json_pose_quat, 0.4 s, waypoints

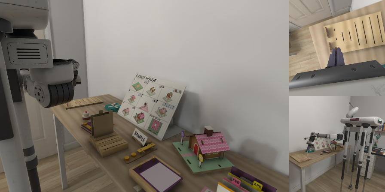R 384 649 951, -4 41 -91, 100 10 0, 2. Base. Camera 206 -673 1301, 50 82 -29, 86 -51 4
{"arm": {"position": [0.384, 0.649, 0.951], "rotation": [0.154, -0.657, -0.724, -0.143], "gripper": 0.002}, "base": [0.000, 0.000, 0.000]}

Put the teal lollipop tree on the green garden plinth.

{"arm": {"position": [0.391, 0.630, 0.975], "rotation": [0.152, -0.664, -0.718, -0.145], "gripper": 0.000}}
